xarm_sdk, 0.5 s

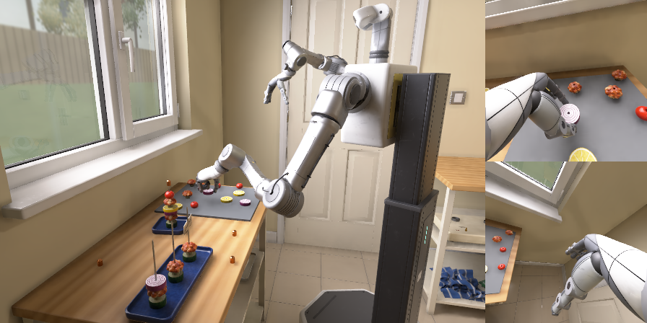R 560 -59 429, 0 0 -100, 100 0 0, 104, tips 9 -10 133, 25 112 135, 7 113 135, -11 113 131. L 610 359 65, 32 -28 -91, -66 -75 0, 27, tips 13 -18 134, 17 -75 135, 7 -47 75, -11 -43 67. Base. Camera -397 1192 536, 67 -70 -26, -73 -69 -1
right.set_servo_cartesian([559.7, -59.0, 429.3, -179.8, 0.1, 90.0])
right.set_gripper_position(850)
right.move_thumb(8.8, -10.0, 133.1)
right.move_index(24.9, 112.2, 134.9)
right.move_middle(6.5, 112.7, 135.3)
right.move_ring(-11.4, 113.1, 131.3)
left.set_servo_cartesian([610.1, 358.6, 64.9, -180.0, -25.1, -41.4])
left.set_gripper_position(223)
left.move_thumb(13.2, -17.8, 134.2)
left.move_index(17.0, -75.4, 135.2)
left.move_middle(7.0, -47.0, 75.4)
left.move_ring(-11.0, -43.5, 67.2)
base.move(0.0, 0.0, 0.0)

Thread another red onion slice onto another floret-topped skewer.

right.set_servo_cartesian([559.0, -58.6, 429.6, -179.9, 0.1, 90.0])
left.set_servo_cartesian([529.4, 438.2, 117.8, -180.1, -25.3, -34.3])
left.set_gripper_position(94)
left.move_thumb(13.2, -30.9, 132.2)
left.move_index(17.7, -64.0, 133.1)
left.move_middle(7.0, -47.0, 69.6)
left.move_ring(-11.0, -44.8, 61.2)
